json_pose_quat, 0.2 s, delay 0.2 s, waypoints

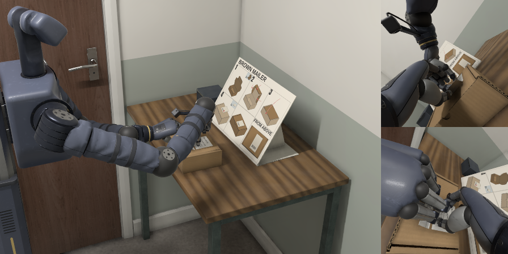R 607 11 84, 0 0 -100, 28 96 0, 20, tips 15 29 124, 24 63 126, 6 64 125, -10 40 66, -21 39 60. L 555 8 101, 75 15 -65, -66 27 -70, 18, tips 14 -30 124, 23 -63 125, 7 -63 125, -10 -40 66, -21 -39 60. Base. Camera -77 -1608 1140, 33 81 -49, 93 -38 0
{"right": {"position": [0.607, 0.011, 0.084], "rotation": [0.002, 0.143, 0.990, 0.001], "gripper": 0.020, "thumb": [0.015, 0.029, 0.124], "index": [0.024, 0.063, 0.126], "middle": [0.006, 0.064, 0.125], "ring": [-0.010, 0.040, 0.066], "little": [-0.021, 0.039, 0.060]}, "left": {"position": [0.555, 0.008, 0.101], "rotation": [0.372, -0.571, 0.705, -0.196], "gripper": 0.018, "thumb": [0.014, -0.030, 0.124], "index": [0.023, -0.063, 0.125], "middle": [0.007, -0.063, 0.125], "ring": [-0.010, -0.040, 0.066], "little": [-0.021, -0.039, 0.060]}, "base": [0.000, 0.000, 0.000]}

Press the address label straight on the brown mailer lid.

{"right": {"position": [0.608, 0.012, 0.081], "rotation": [0.001, 0.142, 0.990, 0.001], "gripper": 0.021, "index": [0.024, 0.064, 0.126], "middle": [0.006, 0.065, 0.126], "little": [-0.021, 0.039, 0.059]}, "left": {"position": [0.550, 0.010, 0.101], "gripper": 0.019, "thumb": [0.015, -0.030, 0.124], "ring": [-0.010, -0.041, 0.065], "little": [-0.021, -0.039, 0.059]}, "base": [0.000, 0.000, 0.001]}
